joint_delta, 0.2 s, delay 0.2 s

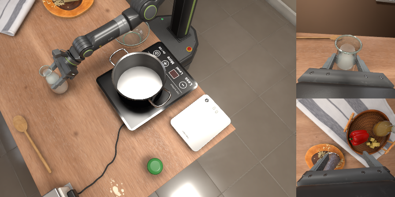R joints 76 26 26 17 -105 -7, 724 -356 184, 0 0 -100, 0 -100 0, 110. L joints 61 13 27 20 -28 -7, 887 255 93, 86 -6 -50, -6 -100 0, 62. Torso joints 720. Camera 784 802 907, -21 -28 -94, -82 57 1

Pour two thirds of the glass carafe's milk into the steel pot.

R497501509501495501500 L472507658429376586490
